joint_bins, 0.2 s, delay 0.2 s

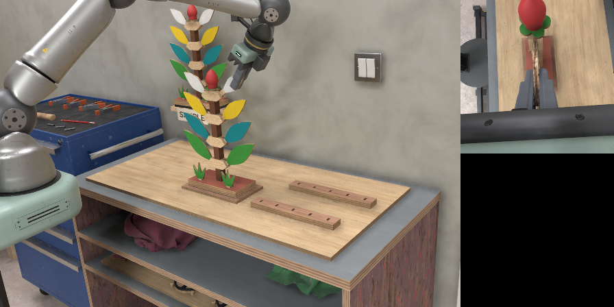R joints 15 45 -43 74 48 103 31, 516 -261 321, 0 57 -82, 100 0 1, 4. Torso joints 557. Base. Camera -464 -1106 593, 70 63 -33, 65 -76 -8

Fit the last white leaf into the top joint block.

126 127 128 132 128 125 128 0 128 128 128 128
